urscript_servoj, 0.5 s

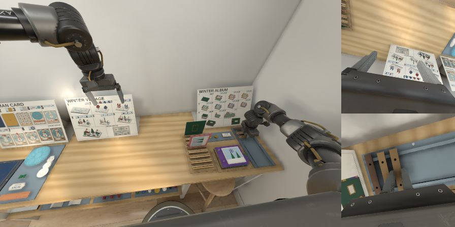R joints 49 51 -52 57 -77 -40 -5, 508 -605 24, 0 -31 -95, -100 1 0, 19. L joints 124 22 -120 91 -75 31 154, 563 219 379, 0 0 -100, 0 100 0, 110. Torso joints 802. Base. Camera 131 -11 713, 69 -9 -72, -12 -99 0
servoj([0.8551, 0.8926, -0.9143, 0.9987, -1.3455, -0.7019, -0.0871]) # right
rq_move(212) # right
servoj([2.1663, 0.3885, -2.0865, 1.5811, -1.3006, 0.5443, 2.6940]) # left
rq_move(0) # left
set_torso([0.802])
set_base([0.000, 0.000, 0.0000])

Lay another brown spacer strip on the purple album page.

servoj([0.9105, 1.0910, -1.1313, 1.5376, -1.3690, -0.5831, -0.0044]) # right
rq_move(255) # right
servoj([2.1654, 0.3876, -2.0866, 1.5807, -1.3002, 0.5437, 2.6946]) # left
set_base([0.000, 0.000, -0.0001])
